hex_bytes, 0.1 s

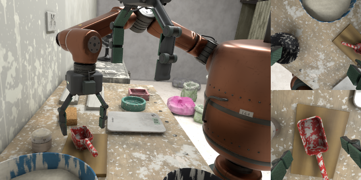R -137 320 582, 0 100 0, 86 0 51, 110. L 8 78 381, 0 100 0, -57 0 82, 138. Camera 408, 3 30 95, 100 -9 0

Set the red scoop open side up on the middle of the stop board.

8047FD776800800800000800800800800800800000
